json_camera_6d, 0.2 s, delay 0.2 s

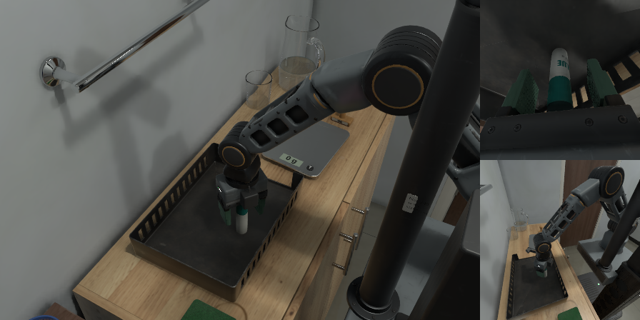R 4 110 987, 0 73 68, 92 -27 29, 66. Camera 821, 0 -73 -68
{"arm": {"position": [0.004, 0.110, 0.987], "rotation": [-0.398, -0.624, 0.672, 0.917, -0.274, 0.289], "gripper": 0.066}}

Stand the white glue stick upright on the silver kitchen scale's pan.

{"arm": {"position": [0.004, 0.118, 0.993], "rotation": [-0.398, -0.624, 0.672, 0.917, -0.272, 0.291], "gripper": 0.023}}
